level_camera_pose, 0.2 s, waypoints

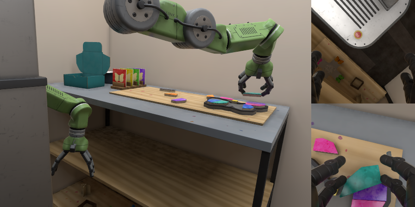R 410 115 866, 20 81 56, 94 0 -34, 53, tips 18 -35 147, 18 35 147, -18 37 146, -18 -36 146. L -307 472 772, -8 99 -12, -98 -10 -17, 126, tips 18 74 147, 18 -74 147, -18 -74 147, -18 74 147. Base. Camera 1058, 1 22 98, 100 -5 0
R602529466520581556594500466053t500500500i500500500m500500500r500500500 L423618443492599488402490483126t500500500i500500500m500500500r500500500 B500500500

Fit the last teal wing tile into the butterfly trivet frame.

R597529462501581559600501496054m500490499r500509499
